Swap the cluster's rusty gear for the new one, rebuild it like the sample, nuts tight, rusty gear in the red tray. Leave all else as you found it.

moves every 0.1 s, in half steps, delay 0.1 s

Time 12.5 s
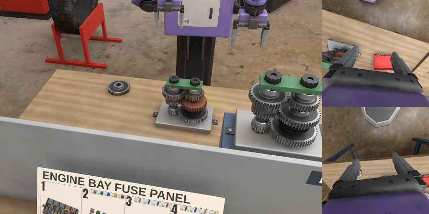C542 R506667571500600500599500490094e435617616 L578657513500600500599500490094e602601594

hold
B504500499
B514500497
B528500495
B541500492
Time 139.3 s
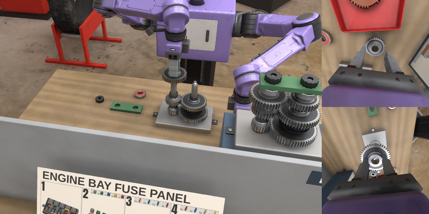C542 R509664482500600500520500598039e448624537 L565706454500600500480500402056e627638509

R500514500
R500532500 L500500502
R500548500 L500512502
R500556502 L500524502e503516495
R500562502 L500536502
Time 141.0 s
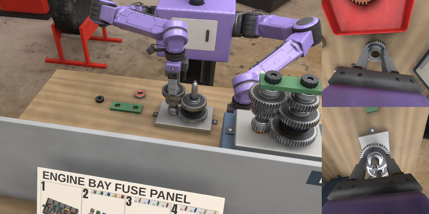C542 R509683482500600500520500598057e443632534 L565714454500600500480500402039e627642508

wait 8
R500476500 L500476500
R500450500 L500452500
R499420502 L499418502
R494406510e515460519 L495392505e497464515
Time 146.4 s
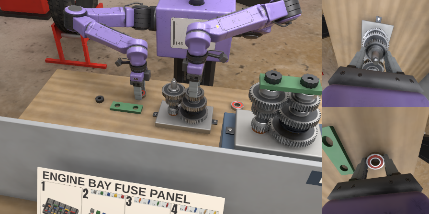C542 R474718516500600500520500598048e407654565 L527683478500600500477500403057e604621512

hold
L500502500
R500502498
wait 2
R500480500 L500476498
R502456500 L500450498
R503420497 L502420500e496478517
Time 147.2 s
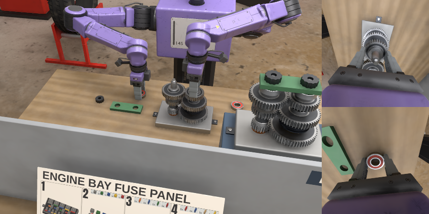C542 R474718516500600500520500598048e407653565 L527683478500600500477500403057e603621512

R507394494 L510406506
R515380486e518450489 L530416513
R525376477 L554440520500498500510
R535376467 L586478531
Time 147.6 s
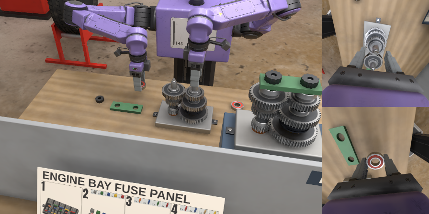C542 R475703515500600500520500598048e408647566 L528669478500600500477500403057e604617516

R543378459 L606510540
R549382455 L613544543e618524527
R554388450 L607572542502498500500e614540522
R562400440 L598594538e605552516
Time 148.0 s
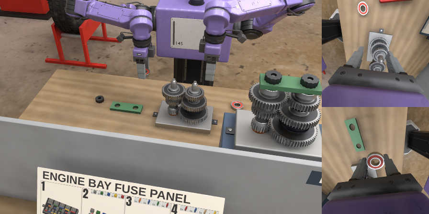C542 R481684509500600500520500598048e415636560 L543668484500600499478499403067e619616521

R569416430 L589608536e596558514
R580440421e590460429 L585614535e588562514
R588462415498500500500e595474424 L582616534500498500500e583568519
R590484414e595488424 L580612532e578570524
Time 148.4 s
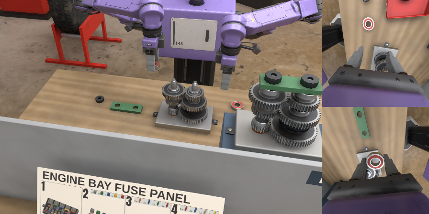C542 R491669499500600501520499598048e427627551 L558684489500600500478500402067e635625523

R585500418 L574606532e572570526
R570508432 L560586527e557560523
R551508448 L544564520e542548519
R530506470 L526538514
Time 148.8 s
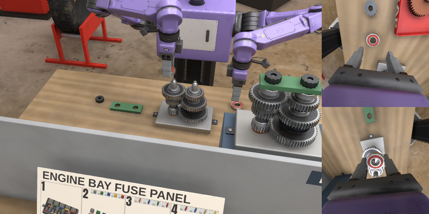C542 R506668484499600501520499598048e445625538 L571703494499600500479500402067e649638528

R513504485
hold
hold
hold
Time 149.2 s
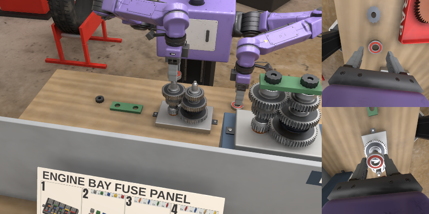C542 R509669481500600500520500598048e447626536 L574706496500600500479500402067e650640529

hold
R500514502 L500510500
R499528502 L500524500
R498540500 L500538500
R498542500 L500546500500498500500
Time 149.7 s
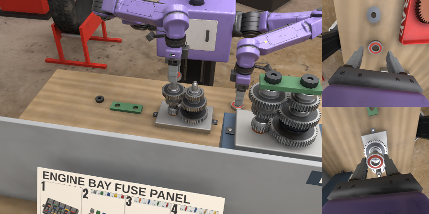C542 R509670482500600500520500598048e446626536 L574708496500600500479500402067e650640528

R500542500 L502546500
R500538500 L500540500
R500534500 L500532500500500500500
R500526500 L500522500
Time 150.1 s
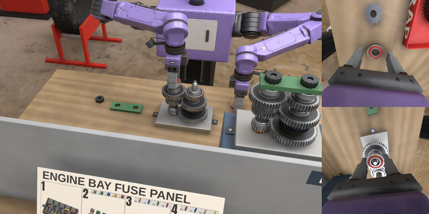C542 R509677482500600500520500598048e445629535 L574715496500600500480500402067e650642527

L500514500
L500506500
hold
R500502500500500500518 L500500500500500500460
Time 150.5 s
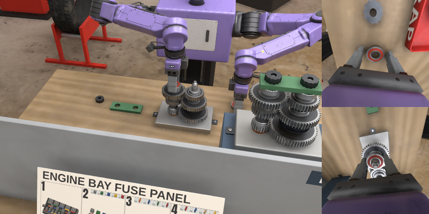C542 R509680481500600500520500598048e444630535 L574718496500600500480500402067e649643526

L500500500500500500460
L500500500500500500460
L500500500500500500490
L500500500500500500490
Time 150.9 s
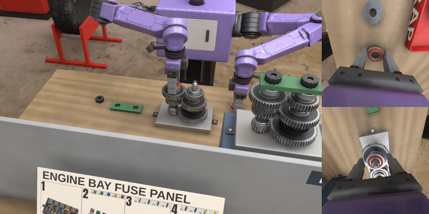C542 R509681481500600500520500598066e444630535 L574718496500600500480500402048e649643526

L500500500500500500490
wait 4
R500478502e504496499 L500478500
R500452502 L500454500
R497426503 L498418499e502478516
R487416505 L493394498e496466515
R462430511 L480380493e482452509
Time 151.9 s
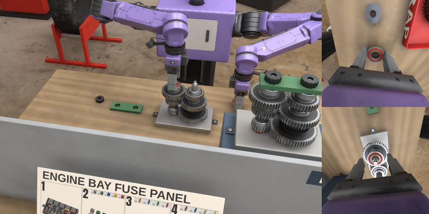C542 R509675481500600500520500598066e445628536 L574712495500600500480500402048e650641527

R434456518500500500496 L464376488e465438500
R405490525 L450376481e449430492
R388520529 L440378480e439428488
R388552531 L433382477
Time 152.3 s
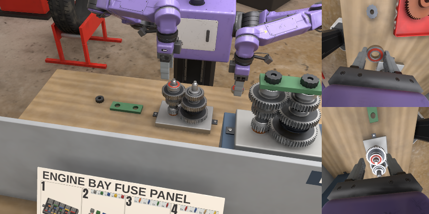C542 R500666484500600500520500598062e440626541 L570693494500600500480500402048e646633528

R398578531 L428388474
R410596528e419564538 L419400470
R415606525e426570536 L405416465
R417610524e433572539 L392440460
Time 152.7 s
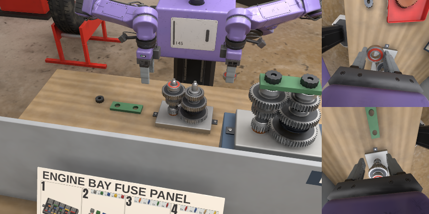C542 R483677489500600499520501598062e425633548 L559675489500600500480500402048e634621526

R419612524e439570544 L382464456
R423608523e447568544 L382486456
R429600521 L387500457
R441582518 L407506465
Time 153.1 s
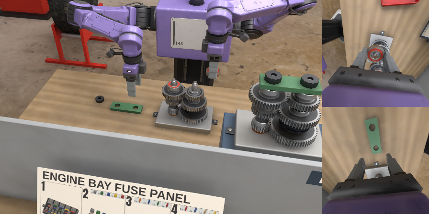C542 R469696493500600500520500598062e413647557 L539667482501600501480501402048e611615519

R456562513 L430508474
R473536509 L459506485
R489518505
hold
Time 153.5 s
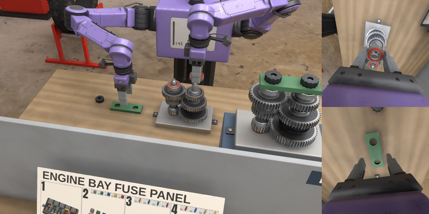C542 R462706494500600500520500598062e410651560 L528668478500600500480500402048e602616517

hold
hold
hold
R498510500 L502514500
R500522500 L502530500
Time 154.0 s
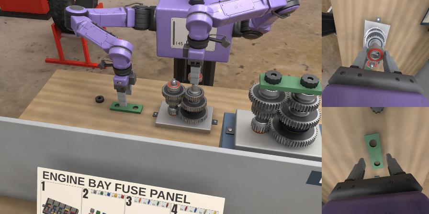C542 R462707495500600500520500598062e410651561 L527669478500600500480500402048e602616516

R500538500 L502540500e507516486
R500548500 L500542500e506518484
R500548500 L500542500
R500542500 L500540502
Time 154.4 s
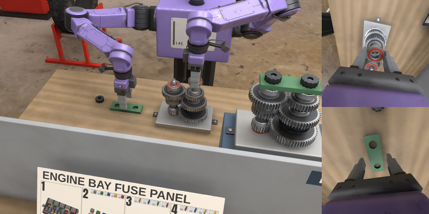C542 R461711495500600500520500598062e409653560 L527674477500600500480500402048e603618515

R500532500 L500534500
R500522500 L500526500
R500512500 L500514500
hold
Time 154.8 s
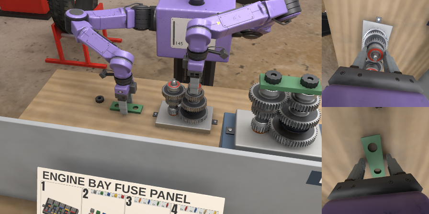C542 R461717495500600500520500598062e409655560 L527680478500600500480500402048e603620513

hold
R500502500500500500460 L500502500500500500518
R500500500500500500460
R500500500502500500460
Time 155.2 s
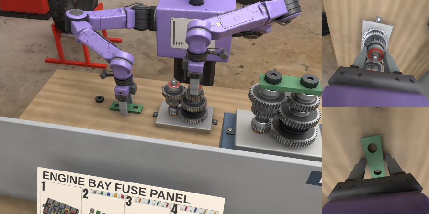C542 R461718495500600500520500598047e409655560 L527681478500600500480500402060e603620513

R500500500500500500490
R500500500500500500490
R500500500500500500490
hold
hold
